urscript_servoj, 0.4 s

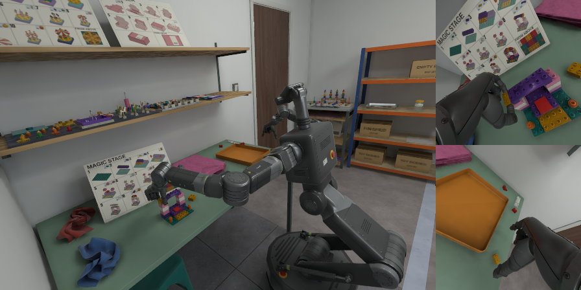R joints 65 69 -28 130 68 -96 47, 449 -300 133, 0 0 -100, 100 0 0, 71, tips 15 -12 123, 15 104 124, 6 43 74, -10 40 66, -21 39 60. L joints 78 92 -60 72 102 -62 -22, 461 654 86, 0 -1 -100, -100 0 0, 16, tips 17 -25 107, 17 -67 108, 6 -45 63, -10 -42 56, -22 -41 51. Torso joints 155. Base. Camera -341 1035 648, 67 -66 -34, -72 -68 -9
servoj([1.1402, 1.1976, -0.4870, 2.2724, 1.1794, -1.6677, 0.8261]) # right
rq_move(67) # right
set_thumb([0.015, -0.012, 0.123]) # right
set_index([0.015, 0.104, 0.124]) # right
set_middle([0.006, 0.043, 0.074]) # right
set_ring([-0.010, 0.040, 0.066]) # right
set_little([-0.021, 0.039, 0.060]) # right
servoj([1.3624, 1.6040, -1.0396, 1.2626, 1.7832, -1.0807, -0.3869]) # left
rq_move(213) # left
set_thumb([0.017, -0.025, 0.107]) # left
set_index([0.017, -0.067, 0.108]) # left
set_middle([0.006, -0.045, 0.063]) # left
set_ring([-0.010, -0.042, 0.056]) # left
set_little([-0.022, -0.041, 0.051]) # left
set_torso([0.155])
set_base([0.000, 0.000, 0.0000])

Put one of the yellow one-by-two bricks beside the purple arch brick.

servoj([1.1069, 1.2219, -0.4708, 2.2468, 1.2267, -1.6174, 0.7596]) # right
rq_move(128) # right
set_thumb([0.015, 0.005, 0.121]) # right
set_index([0.015, 0.090, 0.126]) # right
set_middle([0.006, 0.044, 0.074]) # right
set_little([-0.021, 0.039, 0.059]) # right
servoj([1.3635, 1.6037, -1.0380, 1.2624, 1.7820, -1.0836, -0.3866]) # left
rq_move(211) # left
set_thumb([0.017, -0.024, 0.107]) # left
set_index([0.017, -0.068, 0.108]) # left
set_ring([-0.011, -0.042, 0.056]) # left
set_little([-0.021, -0.041, 0.052]) # left
set_base([0.000, 0.000, 0.0002])
